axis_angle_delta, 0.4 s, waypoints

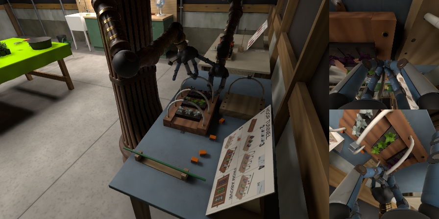R 423 85 1030, 37 22 -90, -41 91 6, 28, tips 0 -24 179, 146 0 158, 0 24 179, -144 0 159. L 518 175 897, 18 -45 -87, 43 83 -34, 7, tips 0 13 179, 13 0 179, 0 -14 179, -12 0 179. Base. Camera 1027 -750 1510, -59 55 -58, 70 71 -4

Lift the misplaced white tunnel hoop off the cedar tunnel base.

right position: 0.1 -0.1 0.0; gripper: 2.0; thumb: 0.0 0.5 0.0; index: 0.0 0.0 0.0; middle: 0.0 -0.5 0.0; ring: -0.2 0.0 -0.2
left position: 0.1 -0.2 0.0; gripper: 0.5; thumb: 0.0 -0.1 -0.1; index: 0.0 0.0 0.0; middle: 0.0 0.1 0.0; ring: 0.0 0.0 0.0
base: 0.0 0.0 0.0
